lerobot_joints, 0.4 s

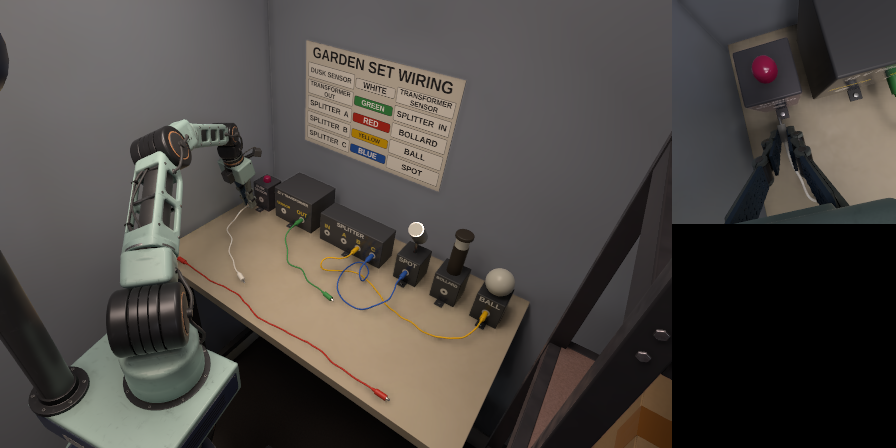R joints -39 66 -30 53 22 53 29, 700 278 58, 26 -5 -97, -21 -98 0, 12. Torso joints 345. Base. Camera -257 -420 857, 74 29 -60, 40 -91 6
{"j1.pos": -38.8, "j2.pos": 66.2, "j3.pos": -29.9, "j4.pos": 53.0, "j5.pos": 21.8, "j6.pos": 53.5, "j7.pos": 29.1, "grip.pos": 9, "t1.pos": 344.9, "forward.pos": 0.0, "left.pos": 0.0, "turn_left.pos": 0.0}

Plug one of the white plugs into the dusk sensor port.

{"j1.pos": -37.5, "j2.pos": 67.1, "j3.pos": -29.7, "j4.pos": 50.9, "j5.pos": 21.8, "j6.pos": 54.3, "j7.pos": 28.6, "grip.pos": 0, "t1.pos": 344.9, "forward.pos": 0.2, "left.pos": 0.0, "turn_left.pos": 0.0}
